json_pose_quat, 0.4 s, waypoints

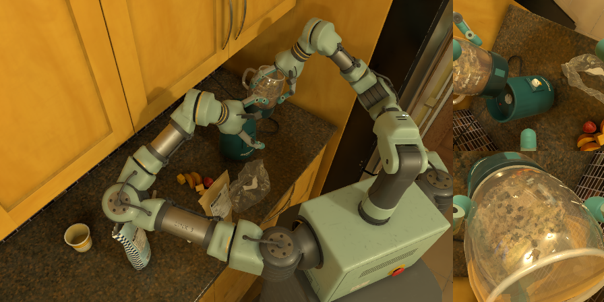R 585 -27 1261, 21 49 -85, 79 42 44, 104, tips 0 -61 147, 52 31 147, -52 27 146. L 424 106 1299, 17 -71 -69, -96 4 -28, 126, tips 0 71 147, 62 -36 146, -61 -36 147. Base. Camera -235 461 2105, 57 -24 -78, -38 -93 1
{"right": {"position": [0.585, -0.027, 1.261], "rotation": [0.026, -0.461, -0.843, -0.276], "gripper": 0.104, "thumb": [0.000, -0.061, 0.147], "index": [0.052, 0.031, 0.147], "middle": [-0.052, 0.027, 0.146]}, "left": {"position": [0.424, 0.106, 1.299], "rotation": [0.180, 0.595, -0.699, 0.353], "gripper": 0.126, "thumb": [0.000, 0.071, 0.147], "index": [0.062, -0.036, 0.146], "middle": [-0.061, -0.036, 0.147]}, "base": [0.000, 0.000, 0.000]}

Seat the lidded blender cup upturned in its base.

{"right": {"position": [0.626, 0.025, 1.257], "rotation": [-0.064, -0.416, -0.891, -0.171], "gripper": 0.089, "thumb": [0.000, -0.027, 0.142], "index": [0.011, 0.007, 0.138], "middle": [-0.011, 0.006, 0.137]}, "left": {"position": [0.419, 0.124, 1.287], "rotation": [0.150, 0.557, -0.721, 0.385], "index": [0.062, -0.035, 0.146], "middle": [-0.061, -0.036, 0.146]}}
